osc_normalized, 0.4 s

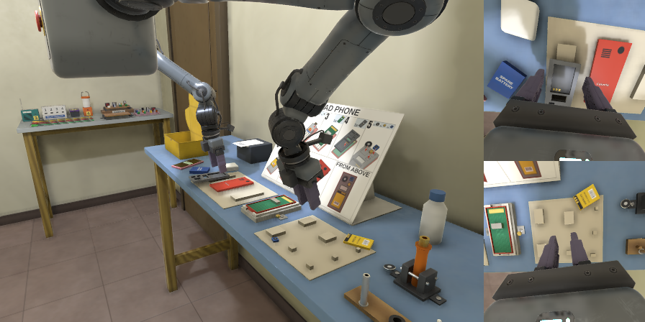R 401 -209 1052, 39 4 -92, 10 -100 0, 26. L 422 335 984, 17 -2 -98, -9 -100 0, 76. Base. Camera -99 -756 1382, 47 83 -30, 86 -50 -2

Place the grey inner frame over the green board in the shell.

[0.000, 0.000, 0.000, 0.000, 0.000, 0.000, 0.44, 0.000, 0.009, -0.017, 0.000, 0.000, 0.000, -0.61, 0.000, 0.000, 0.000]
